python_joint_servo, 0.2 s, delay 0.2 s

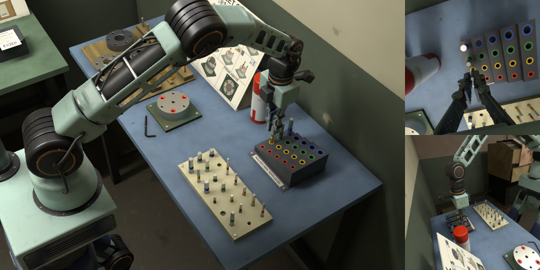R joints 13 52 21 81 -21 50 14, 616 9 76, 1 1 -100, 0 -100 -1, 6. Torso joints 399. Base. Camera -52 -704 1080, 35 58 -74, 85 -52 -1
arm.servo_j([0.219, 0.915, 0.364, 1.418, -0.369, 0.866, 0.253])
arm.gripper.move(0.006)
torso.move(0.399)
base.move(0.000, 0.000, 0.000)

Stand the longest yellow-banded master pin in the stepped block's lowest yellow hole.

arm.servo_j([0.219, 0.915, 0.363, 1.421, -0.369, 0.863, 0.253])
arm.gripper.move(0.021)
